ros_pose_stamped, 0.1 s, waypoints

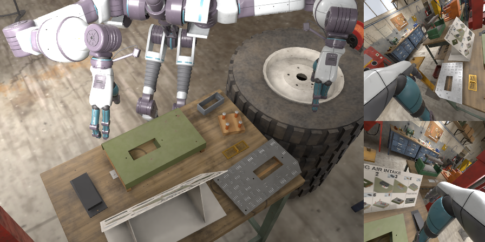R 773 6 353, 0 0 -100, 100 0 0, 119, tips 21 -14 152, 30 130 154, 6 130 155. L 511 663 324, 0 0 -100, -100 0 0, 85, tips 21 14 152, 22 -129 153, 9 -55 96. Base. Camera 1430 373 1255, -60 -12 -79, -19 98 0
right_pose: {position: {x: 0.7728, y: 0.0060, z: 0.3532}, orientation: {x: -0.707, y: -0.707, z: 0.000, w: 0.000}}
right_gripper: {position: 0.1190}
right_thumb: {thumb_x: 0.0213, thumb_y: -0.0136, thumb_z: 0.1519}
right_index: {index_x: 0.0300, index_y: 0.1296, index_z: 0.1536}
right_middle: {middle_x: 0.0057, middle_y: 0.1302, middle_z: 0.1545}
left_pose: {position: {x: 0.5112, y: 0.6632, z: 0.3241}, orientation: {x: -0.707, y: 0.707, z: 0.000, w: 0.000}}
left_gripper: {position: 0.0855}
left_thumb: {thumb_x: 0.0214, thumb_y: 0.0138, thumb_z: 0.1519}
left_index: {index_x: 0.0219, index_y: -0.1293, index_z: 0.1526}
left_middle: {middle_x: 0.0086, middle_y: -0.0549, middle_z: 0.0965}
base: {forward: 0.0000, left: 0.0000, turn_left: 0.000}

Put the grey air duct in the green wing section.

right_pose: {position: {x: 0.7728, y: 0.0066, z: 0.3535}, orientation: {x: -0.707, y: -0.707, z: 0.000, w: 0.000}}
left_pose: {position: {x: 0.5116, y: 0.6638, z: 0.3236}, orientation: {x: -0.707, y: 0.707, z: 0.000, w: 0.000}}
left_gripper: {position: 0.0853}
left_thumb: {thumb_x: 0.0214, thumb_y: 0.0136, thumb_z: 0.1519}
left_index: {index_x: 0.0221, index_y: -0.1295, index_z: 0.1525}
left_middle: {middle_x: 0.0084, middle_y: -0.0545, middle_z: 0.0934}
base: {forward: 0.0000, left: 0.0001, turn_left: 0.000}
